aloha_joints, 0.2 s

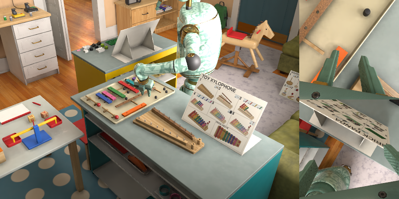R joints 59 125 -18 137 -86 88 -174, 327 -363 384, 41 -2 -91, -2 -100 1, 110. L joints 107 96 -111 104 -104 95 -132, 346 495 99, -9 -33 -94, -95 30 -1, 34. Torso joints 286. Base. Camera 196 2119 1127, 6 -83 -55, -100 -8 0
[1.862, 1.684, -1.940, 1.818, -1.815, 1.660, -2.300, 0.31, 1.021, 2.185, -0.316, 2.399, -1.507, 1.531, -3.042, 1.00, 0.286, 0.000, 0.000, 0.000]

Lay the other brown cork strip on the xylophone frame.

[1.847, 1.559, -1.945, 1.804, -1.806, 1.660, -2.364, 0.31, 1.027, 2.187, -0.316, 2.398, -1.505, 1.531, -3.043, 1.00, 0.286, 0.000, 0.000, 0.000]
